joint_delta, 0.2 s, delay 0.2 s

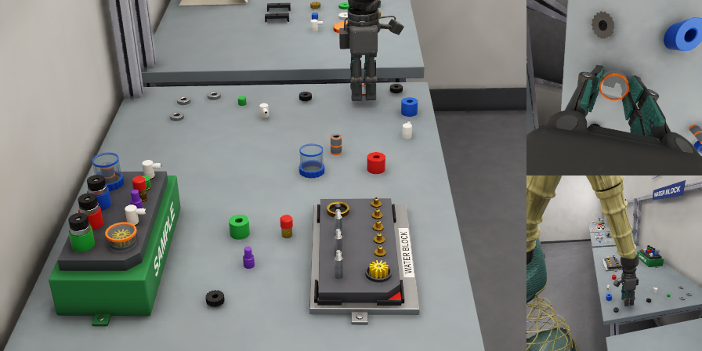R joints 160 41 -24 127 -60 -29 42, 477 -529 892, 0 1 -100, 44 90 1, 43. Torso joints 639. Camera 1275 919 1684, -31 -80 -52, -92 39 -5

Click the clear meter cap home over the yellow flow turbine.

R461440609514543490570491
